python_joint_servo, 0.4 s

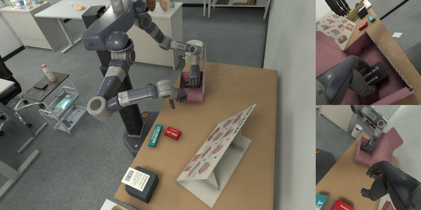R joints 96 72 -89 111 104 -77 -58, 343 -291 952, 0 0 -100, 34 94 0, 43, tips 15 17 124, 21 76 125, 4 76 125, -13 77 122, -27 78 110. L joints 44 36 -78 88 66 -74 -57, 414 47 802, 0 0 -100, 0 100 0, 51, tips 16 -12 125, 20 -78 125, 4 -78 125, -12 -77 121, -27 -74 110. Torso joints 590. Base. Camera 464 -986 1694, -21 66 -72, 98 17 -13
right.servo_j([1.668, 1.253, -1.552, 1.929, 1.820, -1.337, -1.016])
right.gripper.move(0.043)
right.move_thumb(0.015, 0.017, 0.124)
right.move_index(0.021, 0.076, 0.125)
right.move_middle(0.004, 0.076, 0.125)
right.move_ring(-0.013, 0.077, 0.122)
right.move_little(-0.027, 0.078, 0.110)
left.servo_j([0.761, 0.634, -1.366, 1.533, 1.157, -1.288, -0.997])
left.gripper.move(0.051)
left.move_thumb(0.016, -0.012, 0.125)
left.move_index(0.020, -0.078, 0.125)
left.move_middle(0.004, -0.078, 0.125)
left.move_ring(-0.012, -0.077, 0.121)
left.move_little(-0.027, -0.074, 0.110)
torso.move(0.590)
base.move(0.000, 0.000, 0.000)

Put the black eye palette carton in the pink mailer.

right.move_little(-0.027, 0.079, 0.110)
left.servo_j([0.762, 0.630, -1.368, 1.530, 1.154, -1.284, -1.002])
left.gripper.move(0.036)
left.move_thumb(0.016, -0.028, 0.123)
left.move_index(0.021, -0.070, 0.124)
left.move_middle(0.004, -0.073, 0.124)
left.move_ring(-0.012, -0.075, 0.121)
left.move_little(-0.027, -0.073, 0.110)
